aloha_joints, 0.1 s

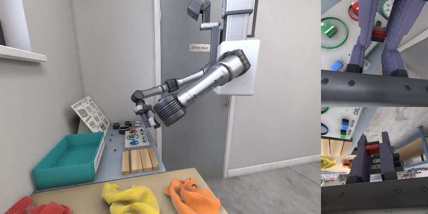R joints 68 4 -84 58 99 -86 -98, 524 60 989, -43 25 -87, -50 -87 0, 19. L joints 58 38 -100 111 -11 -48 86, 507 70 957, 75 -43 -50, -50 -87 0, 29. Torso joints 473. Base. Camera 219 973 1292, 21 -95 -22, -98 -22 -1
[1.004, 0.665, -1.747, 1.929, -0.185, -0.833, 1.502, 0.31, 1.190, 0.065, -1.469, 1.015, 1.727, -1.499, -1.718, 0.20, 0.473, 0.000, 0.000, 0.000]

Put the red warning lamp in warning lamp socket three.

[0.980, 0.728, -1.745, 1.992, -0.217, -0.838, 1.502, 0.31, 1.189, 0.064, -1.469, 1.015, 1.727, -1.499, -1.718, 0.00, 0.473, 0.000, 0.000, 0.000]
